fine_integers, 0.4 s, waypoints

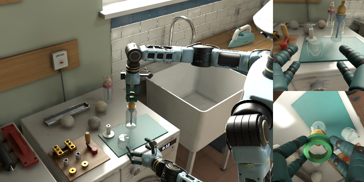R 597 -45 1045, 1 1 -100, -52 85 0, 38, tips 19 -27 130, 19 27 130, -19 27 130, -19 -28 130. L 459 131 933, 86 -46 -20, -47 -88 1, 75, tips 19 46 131, 19 -46 131, -19 -46 131, -19 46 131. Base. Camera 67 909 1785, 39 -74 -55, -87 -49 3
59673,-4518,104547,-8444,30132,125,3801,1928,-2720,12994,1857,2701,13044,-1857,2656,13041,-1857,-2804,13047,45899,13120,93251,21553,-5381,17497,7513,1857,4574,13092,1857,-4559,13113,-1857,-4561,13113,-1857,4561,13113,0,0,0

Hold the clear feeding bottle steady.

59578,-4575,100101,-13062,28440,349,2264,1832,-924,12492,1957,-202,11946,-1757,-246,11941,-1757,296,11847,45901,13109,93258,21557,-5386,17501,7562,1857,4591,13091,1857,-4652,13133,-1857,-4653,13133,-1857,4650,13134,1,0,0
